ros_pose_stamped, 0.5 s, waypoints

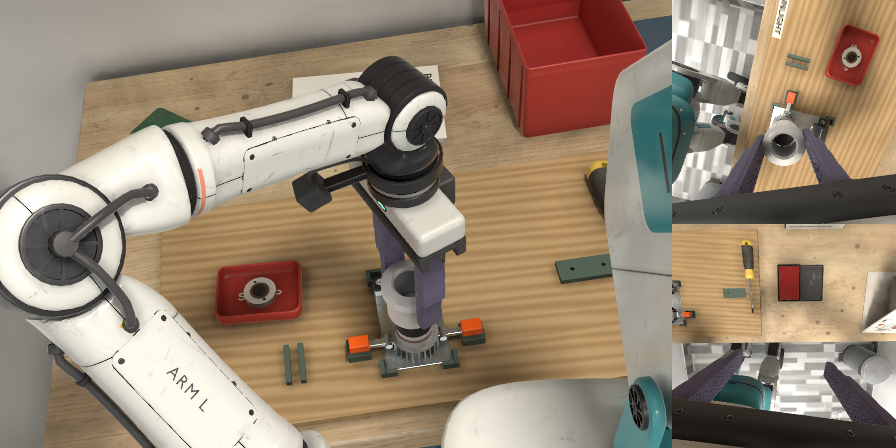R 326 -180 263, 0 0 -100, 0 -100 0, 128. L 344 193 114, 0 0 -100, 85 53 0, 59. Camera -187 160 871, 63 12 -77, 5 -99 -11
right_pose: {position: {x: 0.3259, y: -0.1803, z: 0.2626}, orientation: {x: -1.000, y: 0.000, z: 0.000, w: 0.000}}
right_gripper: {position: 0.1280}
left_pose: {position: {x: 0.3437, y: 0.1931, z: 0.1144}, orientation: {x: -0.486, y: -0.874, z: 0.000, w: 0.003}}
left_gripper: {position: 0.0587}

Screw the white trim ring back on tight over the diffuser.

right_pose: {position: {x: 0.3258, y: -0.1803, z: 0.2625}, orientation: {x: -1.000, y: 0.001, z: 0.000, w: 0.001}}
left_pose: {position: {x: 0.3434, y: 0.1928, z: 0.0815}, orientation: {x: -0.486, y: -0.874, z: 0.000, w: 0.003}}
left_gripper: {position: 0.0487}
